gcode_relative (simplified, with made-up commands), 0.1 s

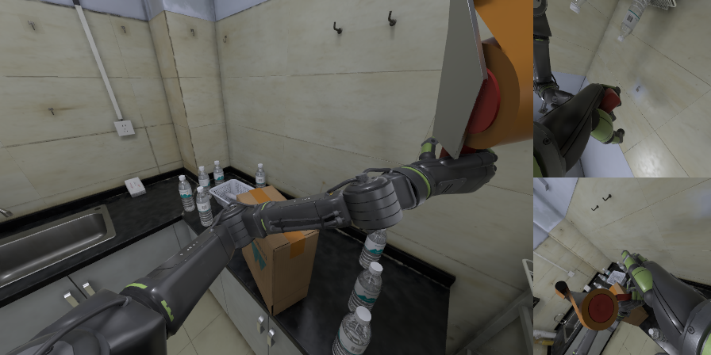R 440 -186 1502, -22 92 -32, 97 18 -13, 30, tips 56 104 74, 27 144 97, 4 153 102, -17 145 98, -40 122 85. L 553 -108 1349, 94 -6 33, 4 100 6, 9, tips -3 -23 121, 22 -57 73, 12 -38 64, -8 -35 63, -20 -33 61. Base. Head 29 28. Camera 106 40 1463, 77 42 -47, 48 -88 0

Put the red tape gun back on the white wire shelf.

T1 G91 G1 X-0.5 Y0.5 Z0.2 A0.0 B0.0 C0.0 S29.5
T2 G91 G1 X-0.4 Y0.4 Z0.2 A0.0 B0.0 C0.0 S8.1
